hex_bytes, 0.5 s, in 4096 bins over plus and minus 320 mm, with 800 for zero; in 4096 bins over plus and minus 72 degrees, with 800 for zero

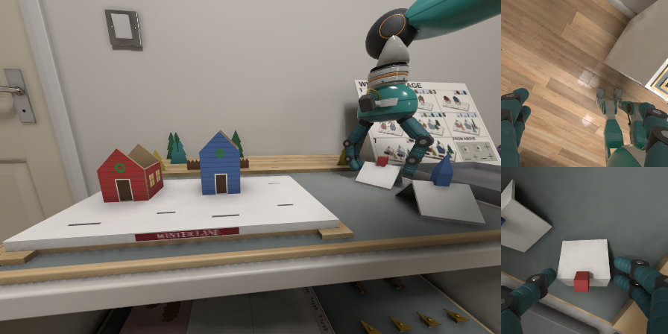R 262 81 331, 6 99 -8, -58 10 81, 69, tips 0 -43 145, 12 43 146, -12 43 146. L -438 -84 8, 0 100 -1, 82 0 57, 126, tips 0 75 145, 12 -74 147, -12 -74 147. Base. Head -34 14. Camera 126, 0 25 97, 100 0 0

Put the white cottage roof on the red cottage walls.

80080080080080080095B80082B8008007D58008007D5800800800800800800800000800800800800800800800800800800800800800800
